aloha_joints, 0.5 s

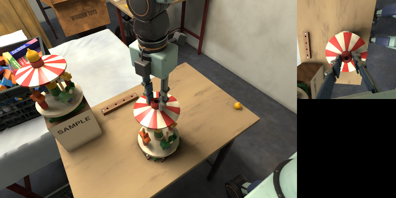R joints -25 10 -4 114 1 56 -90, 408 149 253, 0 0 -100, -94 -35 0, 33. Torso joints 356. Base. Camera 105 330 656, 59 -31 -75, -53 -85 -7
[-0.432, 0.174, -0.065, 1.988, 0.019, 0.977, -1.567, 0.24, 0.356, 0.000, 0.000, 0.000]

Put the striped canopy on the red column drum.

[-0.425, 0.236, -0.059, 2.047, 0.024, 0.856, -1.572, 0.17, 0.356, 0.000, 0.000, 0.000]
